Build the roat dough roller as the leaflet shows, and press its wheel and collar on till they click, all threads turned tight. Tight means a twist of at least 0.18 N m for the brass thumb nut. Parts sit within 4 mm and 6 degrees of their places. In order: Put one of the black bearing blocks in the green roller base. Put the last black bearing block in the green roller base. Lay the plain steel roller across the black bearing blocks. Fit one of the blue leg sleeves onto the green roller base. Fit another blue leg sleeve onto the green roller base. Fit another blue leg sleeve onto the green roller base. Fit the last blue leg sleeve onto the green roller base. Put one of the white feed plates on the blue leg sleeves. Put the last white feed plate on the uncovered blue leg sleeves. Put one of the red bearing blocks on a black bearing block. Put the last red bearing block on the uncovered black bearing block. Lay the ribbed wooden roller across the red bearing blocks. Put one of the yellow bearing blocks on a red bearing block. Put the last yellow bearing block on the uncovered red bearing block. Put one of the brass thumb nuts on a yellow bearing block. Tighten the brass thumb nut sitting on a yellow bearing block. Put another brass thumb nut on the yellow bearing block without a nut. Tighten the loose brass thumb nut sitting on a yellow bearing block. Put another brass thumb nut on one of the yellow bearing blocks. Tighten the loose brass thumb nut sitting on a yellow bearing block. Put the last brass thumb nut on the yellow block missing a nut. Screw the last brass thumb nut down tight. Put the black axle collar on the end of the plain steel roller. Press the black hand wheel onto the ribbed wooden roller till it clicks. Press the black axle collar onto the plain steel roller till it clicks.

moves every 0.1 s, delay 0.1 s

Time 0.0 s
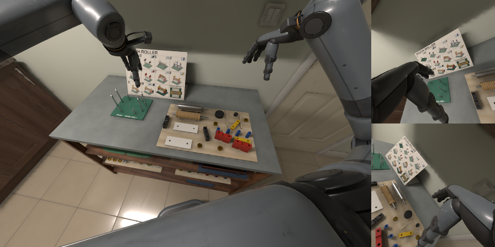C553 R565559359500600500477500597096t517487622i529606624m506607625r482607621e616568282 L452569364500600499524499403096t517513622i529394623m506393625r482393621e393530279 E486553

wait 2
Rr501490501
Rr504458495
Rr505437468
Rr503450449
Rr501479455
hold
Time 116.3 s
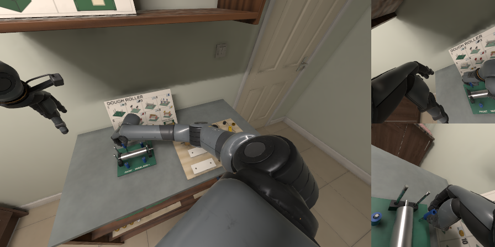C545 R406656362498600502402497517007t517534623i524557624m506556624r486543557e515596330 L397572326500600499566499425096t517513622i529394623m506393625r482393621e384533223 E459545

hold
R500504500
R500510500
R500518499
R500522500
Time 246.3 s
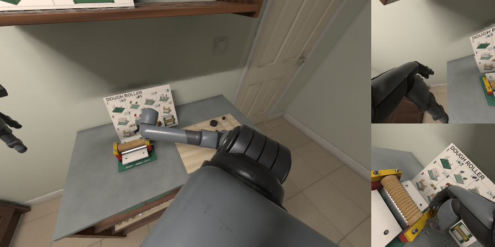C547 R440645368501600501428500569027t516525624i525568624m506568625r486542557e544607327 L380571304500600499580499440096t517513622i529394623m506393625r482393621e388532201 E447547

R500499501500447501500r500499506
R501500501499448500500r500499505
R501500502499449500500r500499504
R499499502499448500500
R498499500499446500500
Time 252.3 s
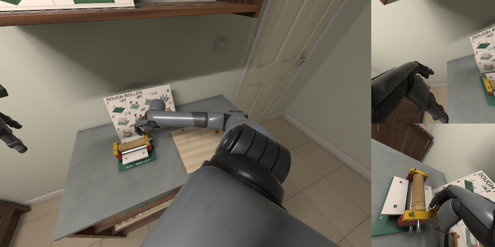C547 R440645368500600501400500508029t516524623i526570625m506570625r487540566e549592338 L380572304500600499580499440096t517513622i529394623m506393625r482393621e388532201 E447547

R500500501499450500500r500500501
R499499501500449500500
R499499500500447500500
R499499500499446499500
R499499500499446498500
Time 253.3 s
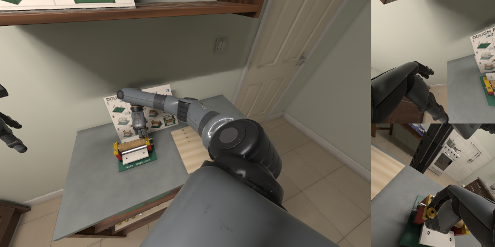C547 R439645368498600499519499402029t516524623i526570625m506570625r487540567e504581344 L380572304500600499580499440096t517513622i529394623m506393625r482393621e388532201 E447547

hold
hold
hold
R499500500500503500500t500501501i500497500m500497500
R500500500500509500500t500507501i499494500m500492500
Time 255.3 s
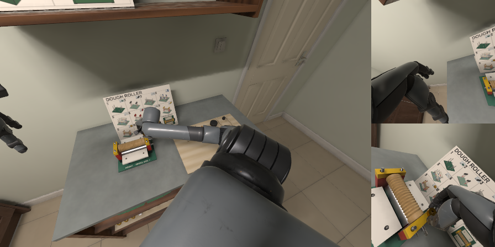C547 R440646368500600500435500576015t516531624i525564625m506562624r487541557e545605329 L380572304500600499580499440096t517513622i529394623m506393625r482393621e388532201 E447547

R497498499501554500500
R497498500501554500500
R497498500501553500500e446508486
R497498500501536499500
R498498500500514499500
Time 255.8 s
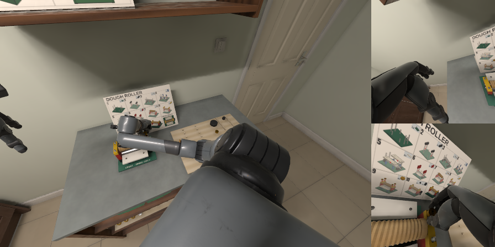C547 R440646368499600500527500596015t515531624i525564625m506562624r487542557e521615318 L380571304500600499580499440096t517513622i529394623m506393625r482393621e388532201 E447547

R498498500500503500500
hold
Rt505518494i499490497m500492497r500501500
R498498500500497500500t502508498i500496499m500497499
R498498500500493500500t500499500i500501500m500501500r500499500
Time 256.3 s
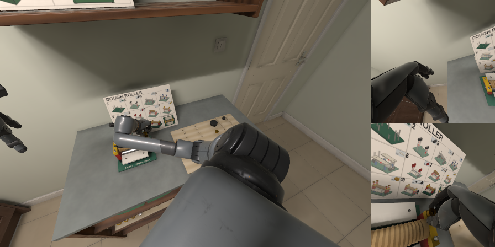C547 R440646368500600500532500595016t515531624i525564625m506562624r486543557e517615317 L380571304500600499580499440096t517513622i529394623m506393625r482393621e388532201 E447547

R499499500500478500500i500501500r500499500
R499499500500459500500t500499500i500501500m500502500
R500499500501449500500t500498500i500502500m500502500e550489517
R501500499501446500500t500496500i500504500m500504500
R502500499500446500500t501494499m500505499r500499505
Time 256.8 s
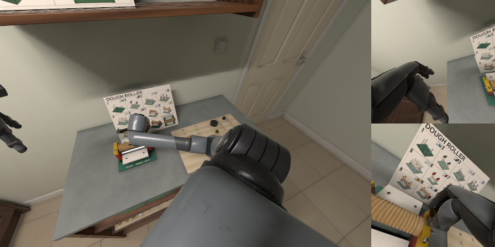C547 R440645368500600501470499595023t515527624i525567625m506565625r487542557e532613322 L380571304500600499580499440096t517513622i529394623m506393625r482393621e388532201 E447547

R501500500499447500500t501496500m500504500r500498506
R501499501499447501500t501499500r500498506
R501500501500447501500r500500505
R501499502500448501500
R501499502500451500500r500500502
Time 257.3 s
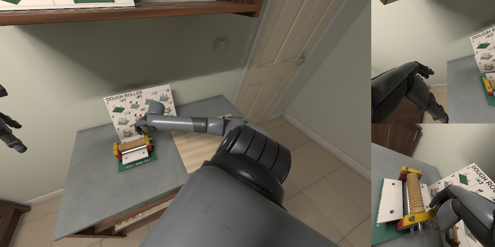C547 R440645368500600501401500516030t516524624i526570625m506570625r487540565e549593337 L380571304500600499580499440096t517513622i529394623m506393625r482393621e388532201 E447547

R500499502500451500500r500500501
R499499502499450500500r500500501
R499499501499448500500
R499499500499447500500
R499499500500446499500
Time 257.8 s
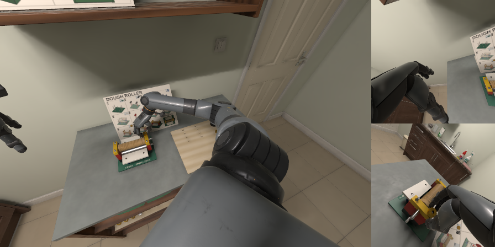C547 R440645368499600501423500436030t516524624i526570625m506570625r487540567e537587344 L380571304500600499580499440096t517513622i529394623m506393625r482393621e388532201 E447547

R499500499500446499500
R499500499500446499500
R499499500500446499500
R499498500500458498500
R499498500501480498500
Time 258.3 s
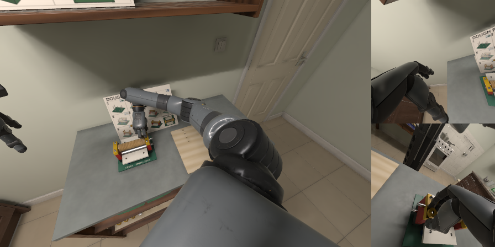C547 R439645368498600499512499401030t516524624i526569625m506570625r487540567e507582344 L380571304500600499580499440096t517513622i529394623m506393625r482393621e388532201 E447547

hold
R502500500
hold
hold
hold
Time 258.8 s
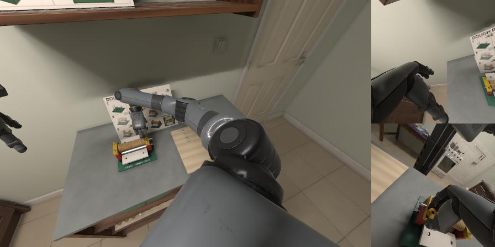C547 R439645368500600500521500402030t516524624i526569625m506570625r487540567e501581343 L380571304500600499580499440096t517513622i529394623m506393625r482393621e388532201 E447547

R500500500500503500500t501503500i500496500m500497500
R500500500500509500500t501509500i499494500m500491500
R501500500500526500500t500505500i499493500m500494500
R501500500500543501500t500505500i500499500m500494500e545510508
R502500500500552501500t500503499i500495499m500498499
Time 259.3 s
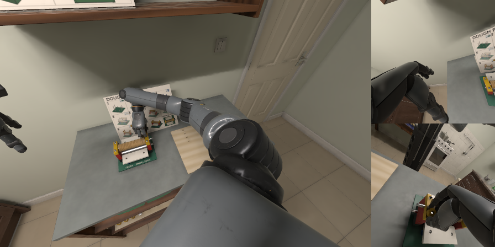C547 R440645368500600500494500400019t517529624i525566626m506564625r487540567e506582344 L380571304500600499580499440096t517513622i529394623m506393625r482393621e388532201 E447547

R502500500499554501500t502511496i499491497m500495497r500500498
R501500500499554501500t503518494i499488496m500491496r500500497
R501499500500554501500t503520493i499488496m500490496r500500497
R501499499500553501500r500500497
R501499498500552501500i499488496r500500497e540505488
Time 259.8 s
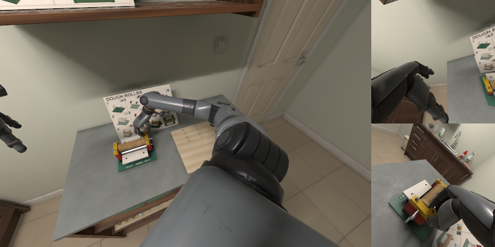C547 R440645368501600501412501452016t516531623i525564625m506562624r487540564e536587344 L380571304500600499580499440096t517513622i529394623m506393625r482393621e388532201 E447547

R500499498500550501500t504519494r500500497e529517482
R499499498500549501500r500500497
R499498498500550501500e507532475
R499498498500552501500m500492496r500501497
R498498498501554501500
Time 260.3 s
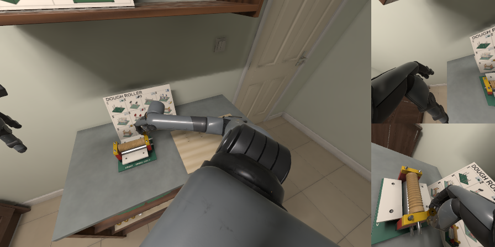C547 R440645368500600500410501543016t516531623i525564625m506562624r487541559e549597334 L380571304500600499580499440096t517513622i529394623m506393625r482393621e388532201 E447547

R498498498501554500500
R498498499501554500500m500492497r500501499
R497498499501553500500
R497498500501554500500e449513484
R497498500501553500500
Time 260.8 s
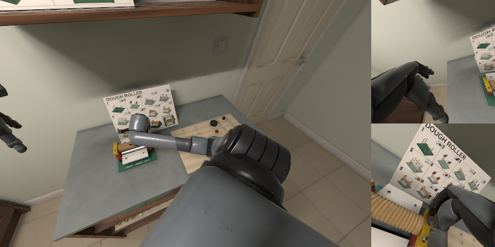C547 R440646368499600499489501599016t516531623i525564625m506561624r487542557e533614321 L380571304500600499580499440096t517513622i529394623m506393625r482393621e388532201 E447547

R497498500501538499500
R497498500500517499500
Rt505520494r500501500
hold
R498498500501499500500t505518494i499490497m500493497
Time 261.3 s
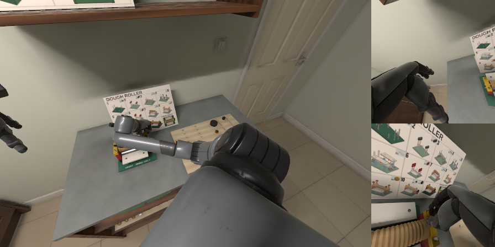C547 R440646368500600499533501594016t516530623i525564625m506562624r486543557e516616316 L380572304500600499580499440096t517513622i529394623m506393625r482393621e388532201 E447547

R498498500501497500500t502508498i500495499m500497499
R498498500500494500500t499500500i500501500m500501500r500499500
R499499500500480500500t499499500m500501500
R499499500500461500500t500498500i500501500m500502500e540495514
R500499500500449500500t500498500i500502500m500502500
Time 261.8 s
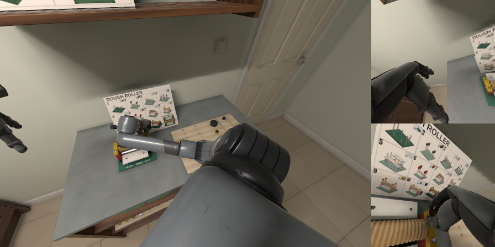C547 R440646368500600500511500599019t515529623i525565625m506564625r486542557e521616318 L380572304500600499580499440096t517513622i529394623m506393625r482393621e388532201 E447547

R501500499500446500500t500496500i500504500m500503500
R502500499500446500500t500495500m500505500r500499504
R501500500500447501500t501497500r500498506e538472522
R501500500500447501500t501499500r500499507
R501500501500447500500r500499506
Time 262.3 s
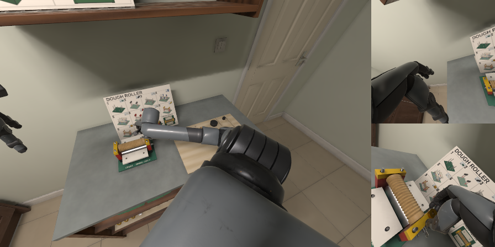C547 R440646368500600501422500563030t516524624i526569625m506570625r487541561e545606328 L380571304500600500580499440096t517513622i529394623m506393625r482393621e388532201 E447547

R501499502500448501500
R501499502499450500500r500500502e492469524
R500499502499451500500
R499499502499450500500
R499499501500449500500
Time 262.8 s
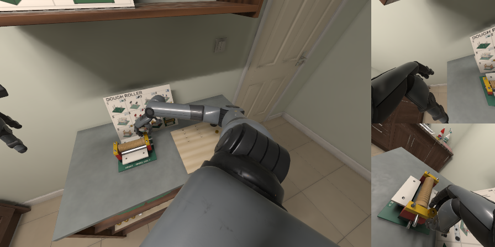C547 R440646368500600501404501472030t516524624i526569625m506570625r487540566e545589341 L380572304500600499580499440096t517513622i529394623m506393625r482393621e388532201 E447547

R498499500499447500500
R499499500499446500500
R499500499500446499500
R500501499500446499500
R499499500501447499500i500501500
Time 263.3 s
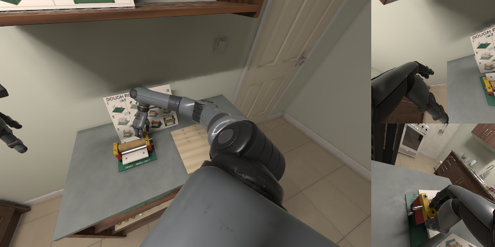C547 R440646368499600499482499402029t516524624i526569625m506570625r487540566e513584345 L380572304500600499580499440096t517513622i529394623m506393625r482393621e388532201 E447547

R499499500501457499500
R499499500501478499500
hold
R501500501500499500500
R501500501
